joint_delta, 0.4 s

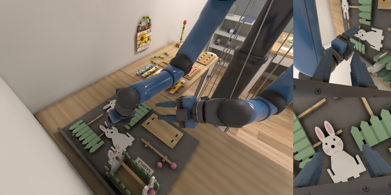R joints 5 39 60 -21 -100 -76, 645 -338 906, -4 -34 -94, -93 35 -9, 78. L joints -23 28 88 48 -78 14, 580 -173 1055, 15 -85 -50, 35 52 -78, 36. Torso joints 696. Base. Camera 877 -34 1438, -58 -40 -70, -61 79 5

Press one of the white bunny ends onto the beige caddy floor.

R499500515499487496500 L500505508498491510500 T470 B500500500
